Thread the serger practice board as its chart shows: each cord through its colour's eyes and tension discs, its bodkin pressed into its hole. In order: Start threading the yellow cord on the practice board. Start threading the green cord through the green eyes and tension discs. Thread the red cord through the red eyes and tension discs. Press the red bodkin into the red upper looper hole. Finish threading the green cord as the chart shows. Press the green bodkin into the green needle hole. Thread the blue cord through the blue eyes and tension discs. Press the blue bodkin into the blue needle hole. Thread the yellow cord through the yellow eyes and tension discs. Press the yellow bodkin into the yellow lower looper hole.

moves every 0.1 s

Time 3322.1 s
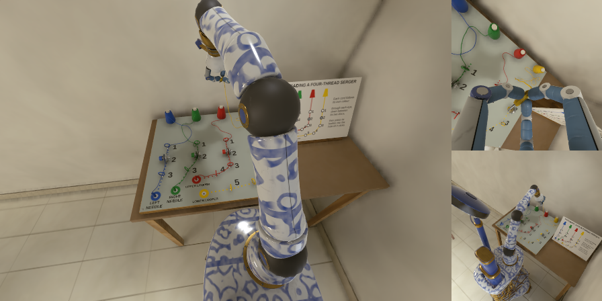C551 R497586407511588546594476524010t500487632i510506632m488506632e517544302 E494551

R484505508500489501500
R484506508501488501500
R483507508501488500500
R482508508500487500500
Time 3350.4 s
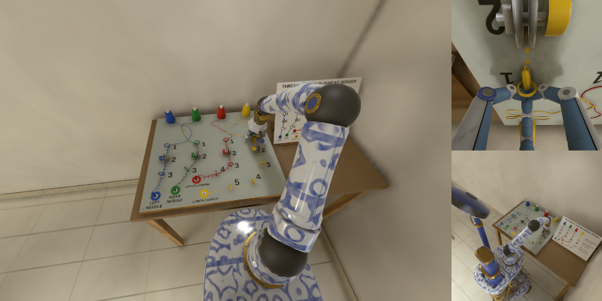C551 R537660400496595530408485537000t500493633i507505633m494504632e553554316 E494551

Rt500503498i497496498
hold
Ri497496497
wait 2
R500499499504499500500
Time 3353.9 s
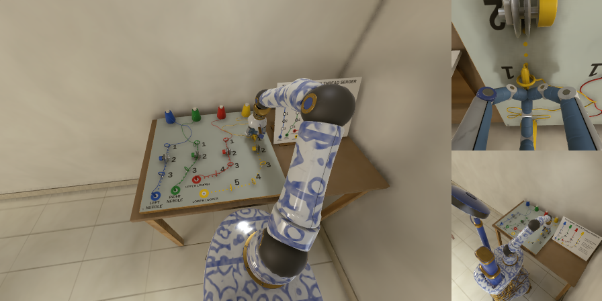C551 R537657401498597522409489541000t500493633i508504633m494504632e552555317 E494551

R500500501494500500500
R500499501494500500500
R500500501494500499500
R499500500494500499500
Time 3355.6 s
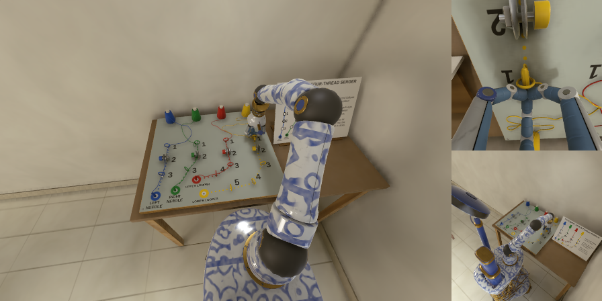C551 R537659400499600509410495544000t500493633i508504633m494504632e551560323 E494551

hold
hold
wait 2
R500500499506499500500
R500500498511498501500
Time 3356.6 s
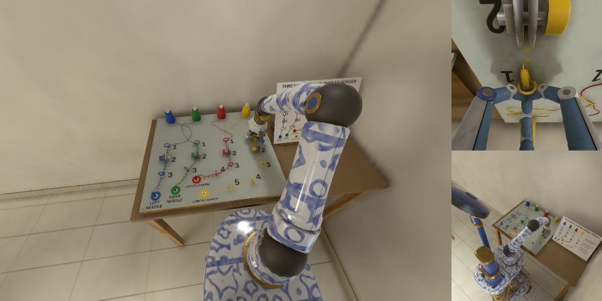C551 R537659400496594534408483536000t500493633i508504633m494504632e552553315 E494551

R500500499508499501500
R500500499
hold
hold
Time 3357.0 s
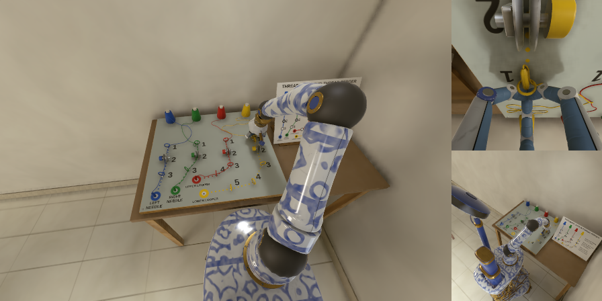C551 R537659400495592538408481535000t500493633i508504633m494504632e552551313 E494551

hold
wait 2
Rt500502499i498498499m502499499
Rt500501500i499500500m501500500
Rt500499500i501500500m499500500
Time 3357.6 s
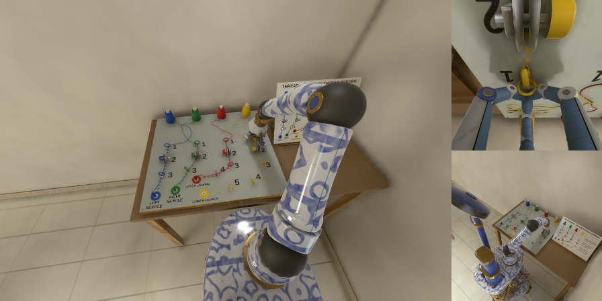C551 R537659400495592538408481535000t500493633i507504633m493505633e552551313 E494551

Rt500498500i502501500m498501500
Rt500494499i504502499m496502499
Rt500493500i506503500m495502500
Rt500493499i506503499m496502500
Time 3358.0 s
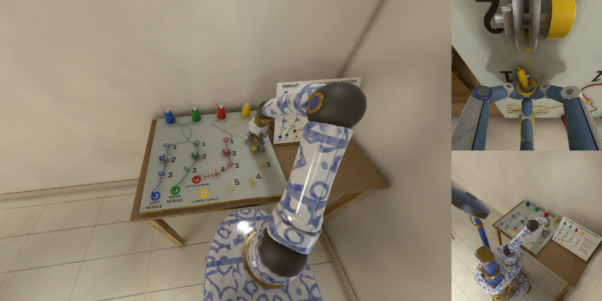C551 R537659400495592538408481535010t500487633i511507633m489506632e552551313 E494551

hold
Rt500497499
Rt500499500
hold
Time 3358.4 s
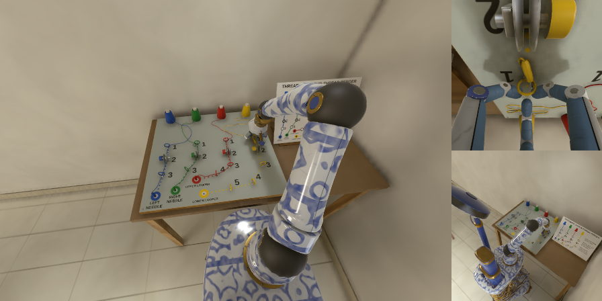C551 R537659400495592538408481535016t500484632i514508632m488507632e552551313 E494551

Rt500502499i498499499m503498498
Rt500503499
Ri498498499
hold
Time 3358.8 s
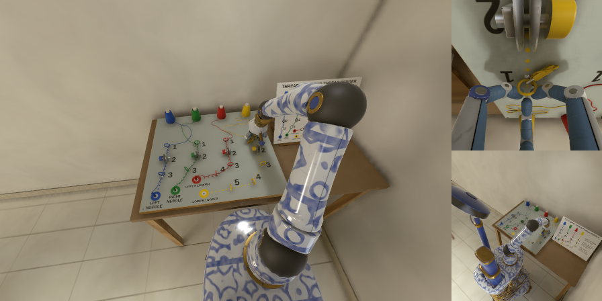C551 R537659400495592538408481535011t500486632i513508631m490506631e552551313 E494551

Ri499499499
hold
Rt500501500i499499500
hold
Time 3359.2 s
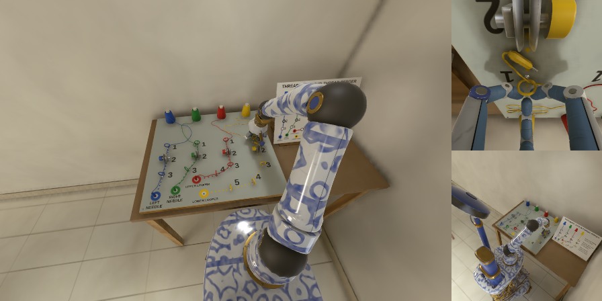C551 R537659400495592538408481535010t500486632i512507631m491505631e552551313 E494551

hold
Rt500501500i499499500
hold
hold
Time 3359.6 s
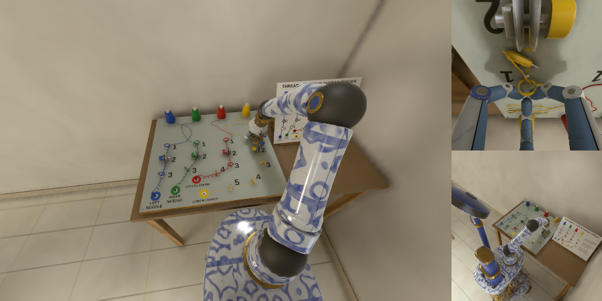C551 R537659400495592538408481535009t500487632i511507631m491505631e552551313 E494551

Rm499500501
hold
Ri501500500m499501501
Rm500500501
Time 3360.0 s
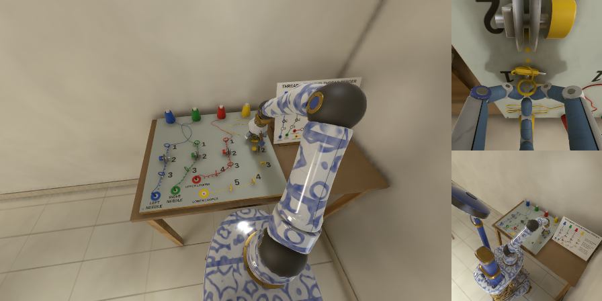C551 R537659400495592538408481535009t500487632i511507631m490506631e552551313 E494551

hold
R500499500
R500495503t500499500i501500500m499501500
R499490506t500498501i502500501m498502501
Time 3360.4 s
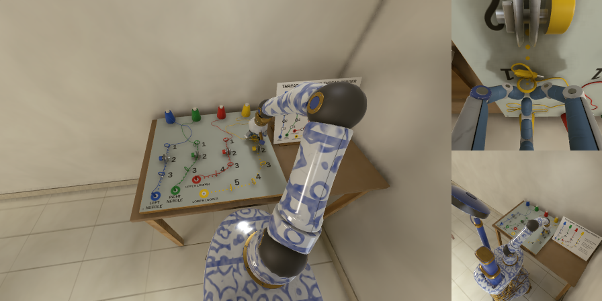C551 R537658401495592538408481535010t500487632i512507631m490506632e552551313 E494551

R500484502497500499500t500497501i502501501m496502501
R501481497493499499500
R501484491489499499500m498501500
R502490487486500498500e504503504
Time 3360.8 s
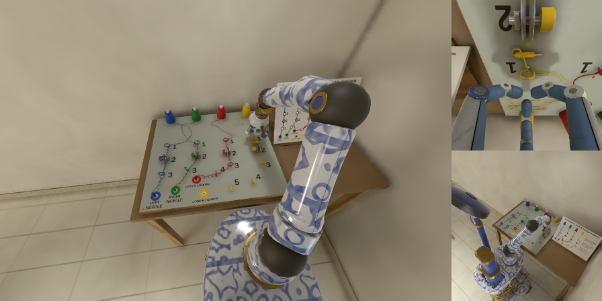C551 R538651398496596527408487536016t500484633i514508632m486508633e553551312 E494551

R502495484484500498500
R503499481484500498500
R503504480485500498500
R503508481487500498500
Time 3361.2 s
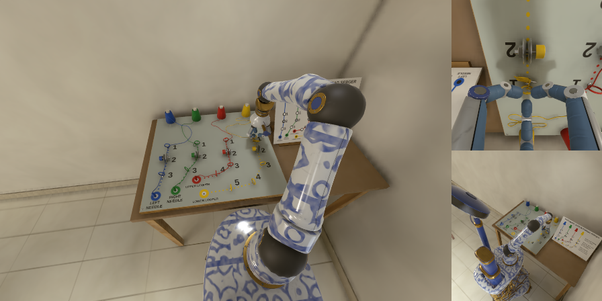C551 R539652389499600505408498538016t500484633i514508632m486508633e554553314 E494551

R502506489492500499500
R500502496
hold
hold
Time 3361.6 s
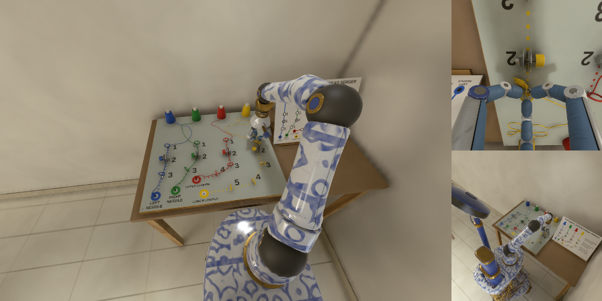C551 R539653387500600500408500538016t500484633i514508632m486508633e554554316 E494551

hold
hold
hold
hold
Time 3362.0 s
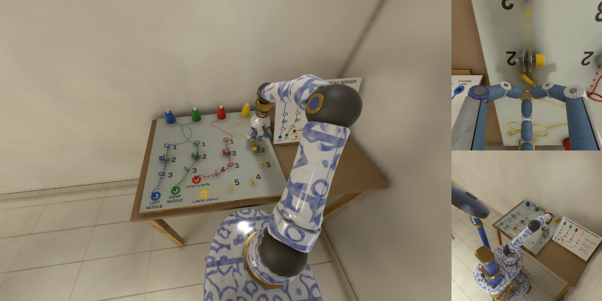C551 R539653387500600500408500538016t500484633i514508632m486508633e554554316 E494551

hold
R505508500500507500500t500499500i501501500m499501500
R510516500500515500500
R512518501500517500500
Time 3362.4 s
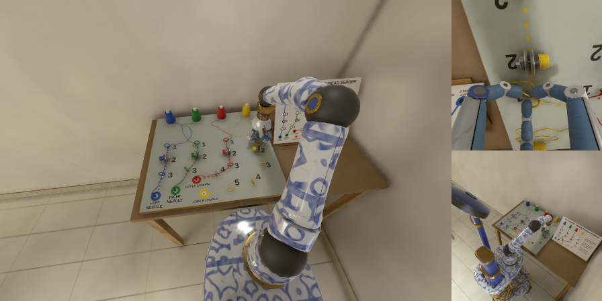C551 R542657387500600500414500551018t500483633i514509632m486509633e554555317 E494551

R511516501500516500500
R507510500500510500500
hold
hold
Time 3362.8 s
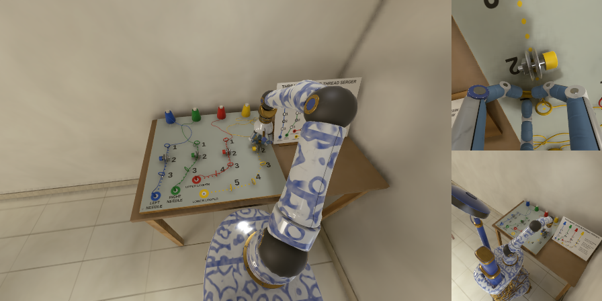C551 R544661387500600500421500561018t500483633i515509632m485509633e554557318 E494551

hold
hold
hold
hold
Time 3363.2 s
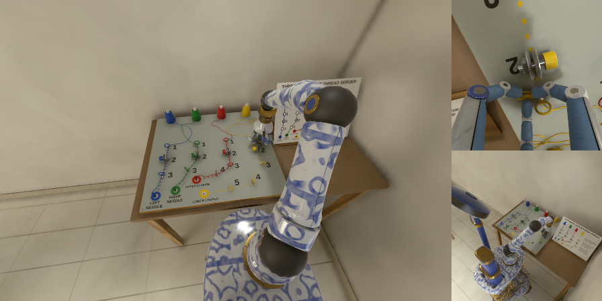C551 R544661387500600500421500561018t500483633i515509632m485509633e554556318 E494551

R500500500500501500500
R499500502500507500500
R498500503500514500500
R497500504500517500500
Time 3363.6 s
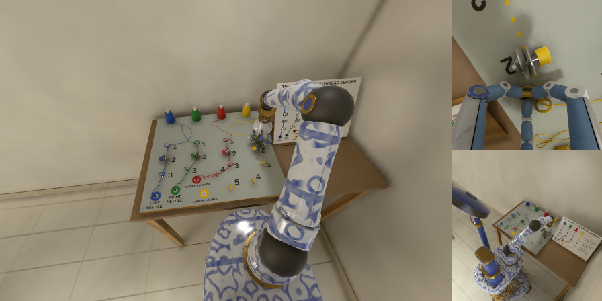C551 R544661388500600500430500571018t500483633i515509632m485509633e553557319 E494551

R498501504500516500500
R498506502500510500500
R500509500
R500507500
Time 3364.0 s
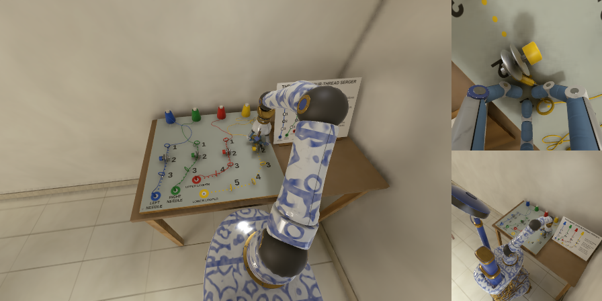C551 R543663389500600500439500580018t500483633i515509632m485509633e551558320 E494551

hold
hold
hold
hold
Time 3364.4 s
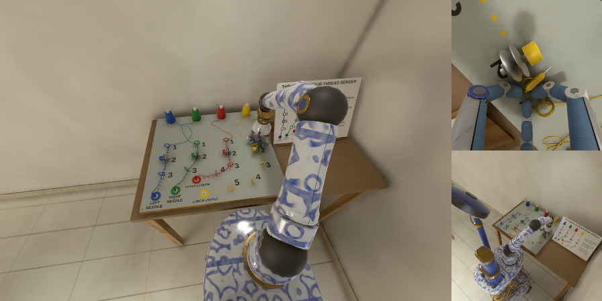C551 R543664389500600500439500579018t500483633i515509632m485509633e552558321 E494551

hold
hold
R500494500
R500489499
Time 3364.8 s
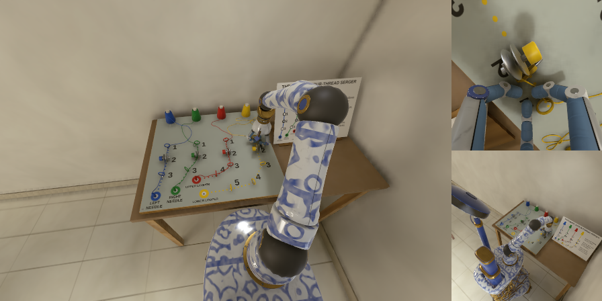C551 R543662389500600500439500579018t500483633i515509632m485509633e551558320 E494551

R502491492
R503498486
R502506489
R501510496
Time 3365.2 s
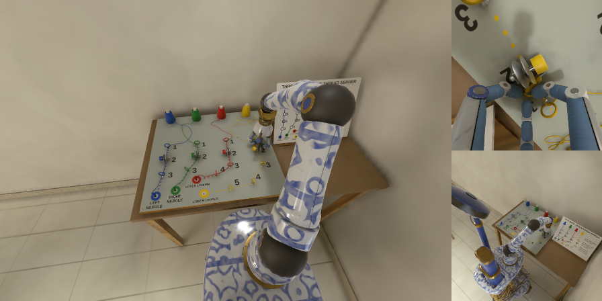C551 R544662385500600500439500579018t500483633i515509632m485509633e552555317 E494551

R500508499
hold
hold
hold
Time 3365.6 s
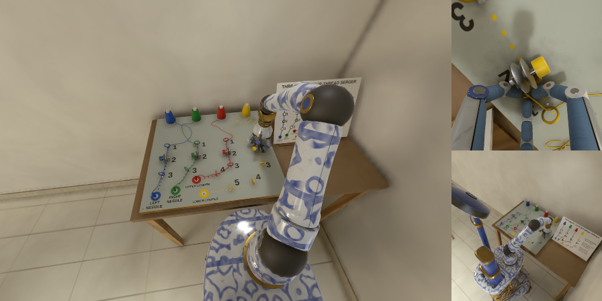C551 R544664385500600500439500579018t500483633i515509632m485509633e552555318 E494551

hold
hold
R500494500
R500489500
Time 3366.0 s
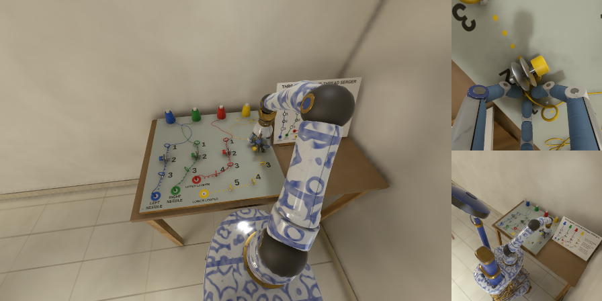C551 R544662385500600500439500579018t500483633i515509632m485509633e552555318 E494551

R498491501
R496498502
R497506501
R499510500
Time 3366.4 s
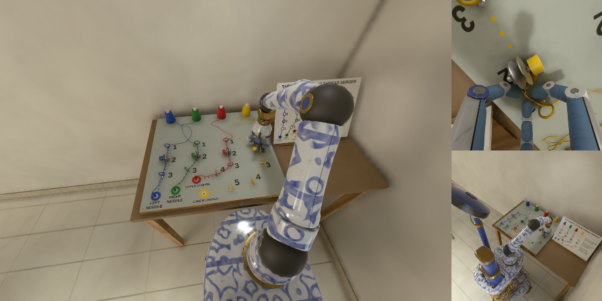C551 R543662385500600500439500579018t500483633i515509632m485509633e551555318 E494551

R500507500
hold
R500500500
R500500500
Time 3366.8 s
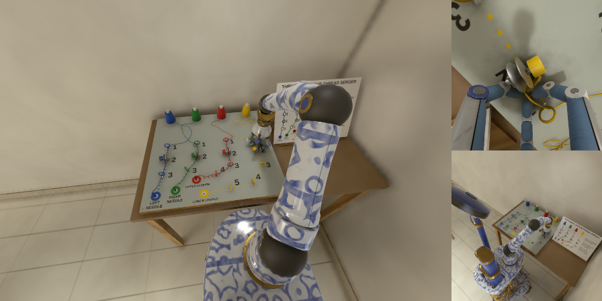C551 R543664385500600500439500579018t500483633i515509632m485509633e551556318 E494551

hold
hold
hold
hold
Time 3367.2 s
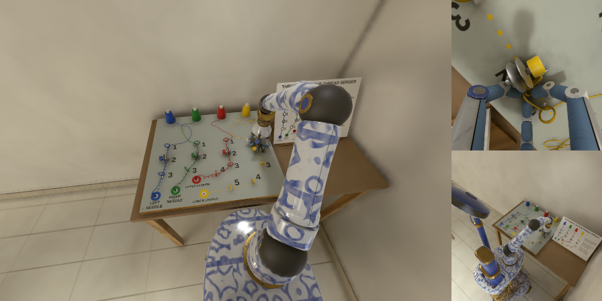C551 R543664385500600500439500579018t500483633i515509632m485509633e551556318 E494551

hold
R500494500
R500489500
R500492500
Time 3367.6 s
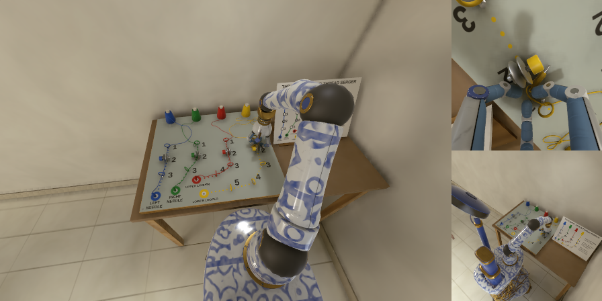C551 R543661385500600500439500579018t500483633i515509632m485509633e551555317 E494551

R499498500
R499506500
R500510500
R500507500
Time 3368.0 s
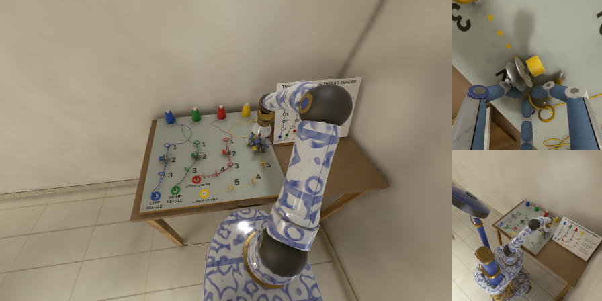C551 R543663385500600500439500579018t500483633i515509632m485509633e551555318 E494551

R500502500
hold
R500500500
hold
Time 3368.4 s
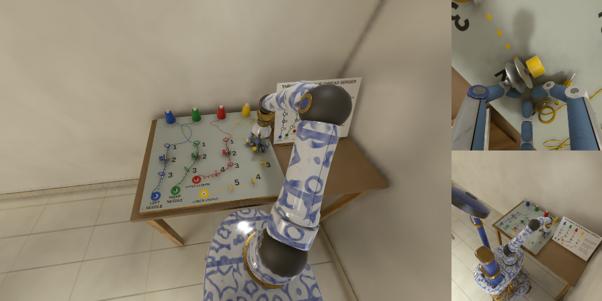C551 R543664385500600500439500579018t500483633i515509632m485509633e551556318 E494551

hold
hold
hold
hold
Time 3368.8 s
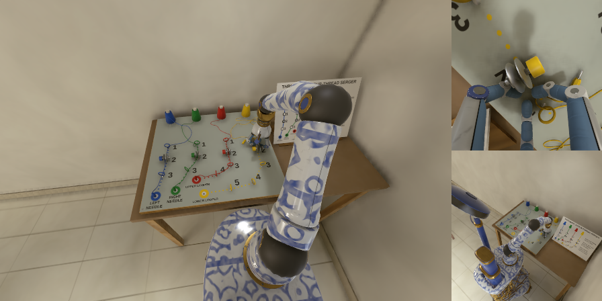C551 R543664385500600500439500579018t500483633i515509632m485509633e551556318 E494551

hold
hold
R500494500
R500488500500499500500
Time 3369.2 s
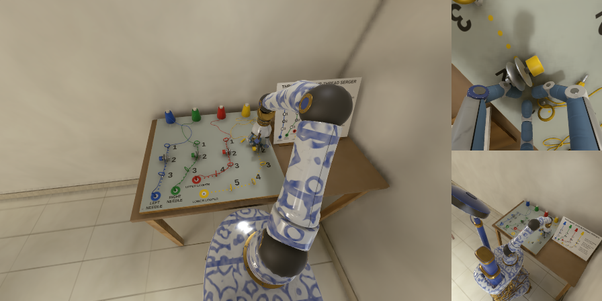C551 R543662385500600500439500579018t500483633i515509632m485509633e551555318 E494551

R498487499500492500500
R495489499500485500500
R494490499500483500500
R494491500500482500500
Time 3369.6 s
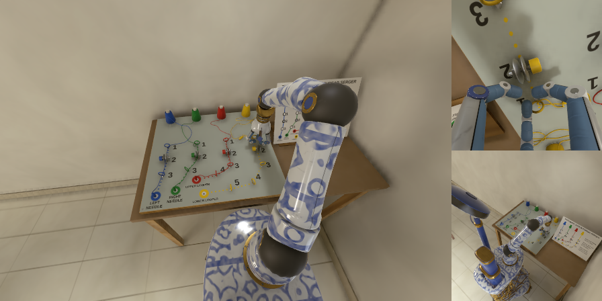C551 R541657385500600500424500565018t500483633i515509632m485509633e551553316 E494551

R494492500500482500500
R494493499500482500500
R494494499500482500500
R494496499500482500500e505501499
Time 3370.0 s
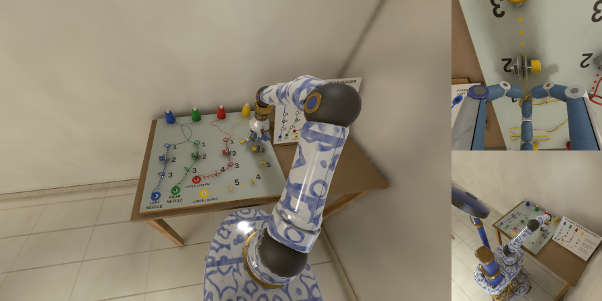C551 R538654385500600500409500541018t500483633i515509632m485509633e552553315 E494551

R494499499500482500500e506503500
R494503499500483500500
R494513499500485500500
R495521499500487500500
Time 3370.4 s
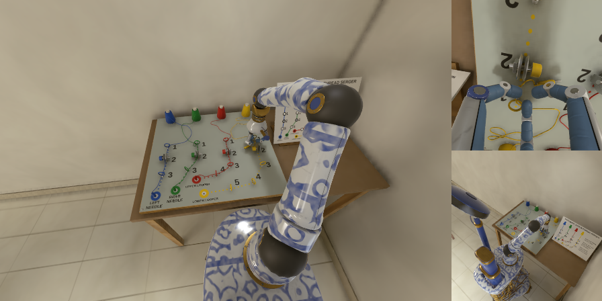C551 R535658384500600500401500517018t500483633i515509632m485509633e554554316 E494551

R498515499
R500505500500498500500
R500500500
hold
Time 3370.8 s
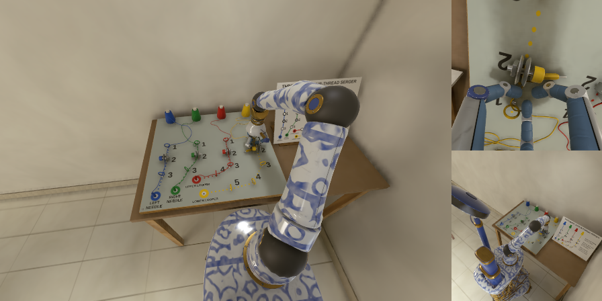C551 R535660384500600500401500513018t500483633i515509632m485509633e554556317 E494551

hold
hold
hold
R499500499500499500500
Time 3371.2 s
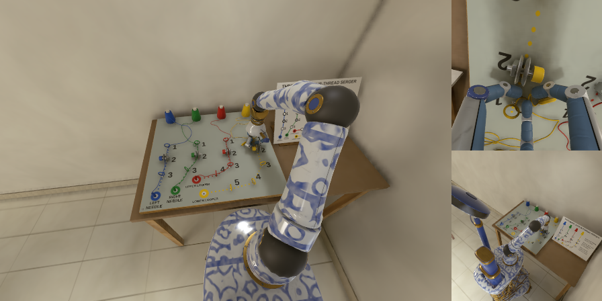C551 R535660384500600500401500513018t500483633i515509632m485509633e554556317 E494551

R496500498500493500500
R492500496500486500500
R489500495500483500500
R490500495500484500500
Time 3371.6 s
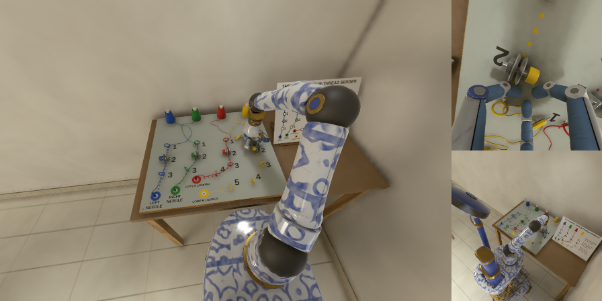C551 R531660383500600500400500493018t500483633i515509632m485509633e554556317 E494551

R494505496500490500500
R498510499
R500508500
hold
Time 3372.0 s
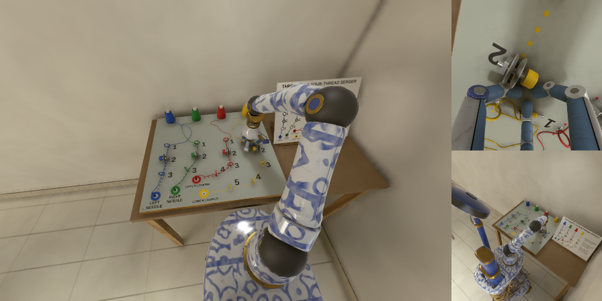C551 R530663382500600500401500487018t500483633i515509632m486509632e555557318 E494551

hold
hold
hold
hold
Rm499500501
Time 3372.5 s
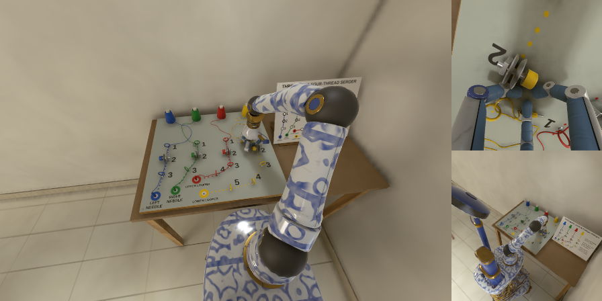C551 R530663382500600500401500487018t500483633i515509632m486509632e555556318 E494551

hold
hold
hold
R500500500
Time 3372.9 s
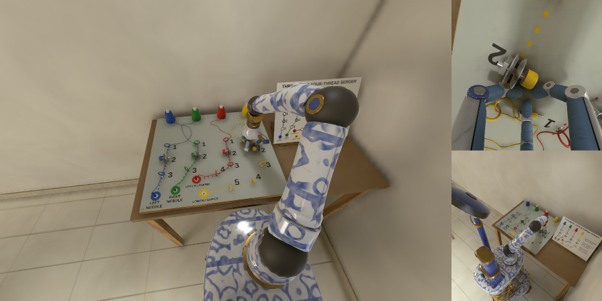C551 R530663382500600500401500487018t500483633i515509632m485509633e555556318 E494551

hold
hold
R500499500
hold
